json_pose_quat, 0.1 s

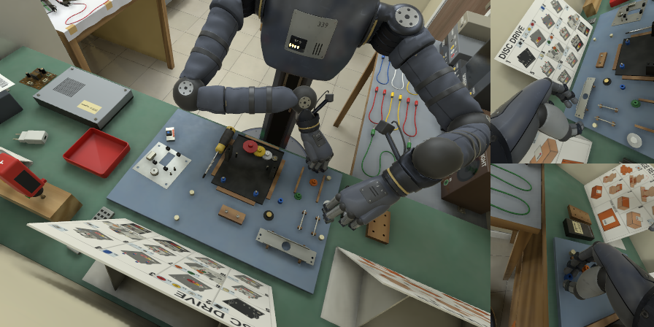R 363 128 28, 3 4 -100, 61 79 5, 9, tips 15 33 125, 24 56 125, 7 58 125, -10 40 66, -22 39 59. L 575 170 165, 0 0 -100, -61 79 0, 35, tips 15 -22 125, 24 -72 126, 7 -72 125, -9 -40 66, -21 -39 60. Camera 869 -32 708, -54 -6 -84, -26 96 10
{"right": {"position": [0.363, 0.128, 0.028], "rotation": [0.010, 0.321, 0.947, 0.022], "gripper": 0.009, "thumb": [0.015, 0.033, 0.125], "index": [0.024, 0.056, 0.125], "middle": [0.007, 0.058, 0.125], "ring": [-0.010, 0.040, 0.066], "little": [-0.022, 0.039, 0.059]}, "left": {"position": [0.575, 0.170, 0.165], "rotation": [0.000, 0.323, -0.946, -0.001], "gripper": 0.035, "thumb": [0.015, -0.022, 0.125], "index": [0.024, -0.072, 0.126], "middle": [0.007, -0.072, 0.125], "ring": [-0.009, -0.040, 0.066], "little": [-0.021, -0.039, 0.060]}}

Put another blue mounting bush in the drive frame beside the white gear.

{"right": {"gripper": 0.000, "thumb": [0.015, 0.040, 0.123], "index": [0.023, 0.056, 0.125], "middle": [0.006, 0.053, 0.124], "ring": [-0.010, 0.040, 0.065], "little": [-0.021, 0.038, 0.059]}}
